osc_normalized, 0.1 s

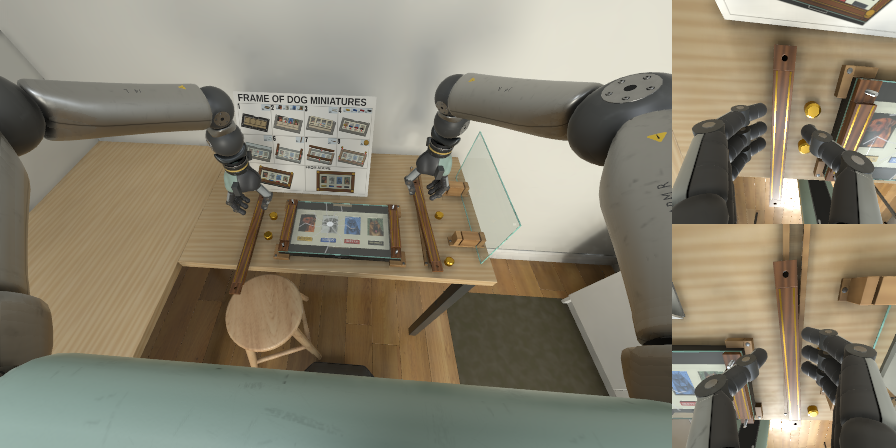R 677 -220 74, -1 1 -100, 8 -100 -1, 39, tips 0 -29 145, 23 28 146, 0 28 147, -23 28 146. L 589 282 66, 1 -1 -100, 1 -100 1, 39, tips 0 29 144, 23 -28 147, 0 -28 146, -23 -29 147. Base. Head 4 54. Camera 129 7 646, 58 4 -82, 7 -100 0

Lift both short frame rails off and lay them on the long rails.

[-0.109, 0.079, 0.013, -0.007, 0.000, -0.024, 0.36, 0.000, 0.000, 0.000, 0.000, 0.000, 0.000, 0.000, 0.000, 0.000, 0.000, 0.000, 0.000, -0.028, -0.094, 0.029, 0.000, 0.000, 0.000, 0.37, 0.000, 0.000, 0.000, 0.000, 0.000, 0.000, 0.000, 0.000, 0.000, 0.000, 0.000, 0.000, 0.000, 0.000, 0.000, 0.000, 0.000]
